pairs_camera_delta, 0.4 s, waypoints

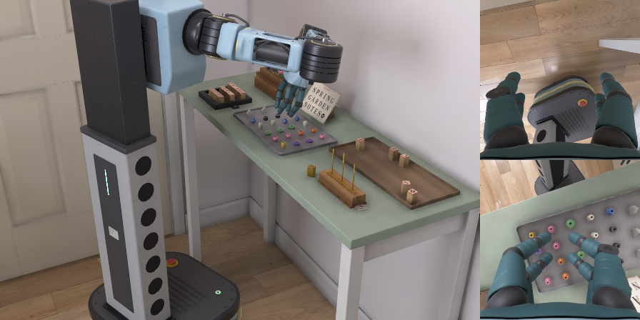R 133 -153 1789, -32 86 39, -16 -46 88, 24, tips 19 -20 131, 19 20 131, -19 20 131, -19 -20 131. L -436 105 2287, 1 88 47, 95 -15 26, 112, tips 19 66 131, 19 -66 131, -19 -66 131, -19 66 131. Base. Camera 1626, -1 -88 -47

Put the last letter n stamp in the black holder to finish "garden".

R: position x=+109 y=+65 z=-125 rotation rx=-2.1 ry=-27.7 rz=-11.5 grip=-1 middle middle_x=+0 middle_y=-1 middle_z=-1 ring ring_x=+0 ring_y=+0 ring_z=+0 | L: position x=+0 y=+0 z=+0 | base forward=+0 left=+0 turn_left=+0.0
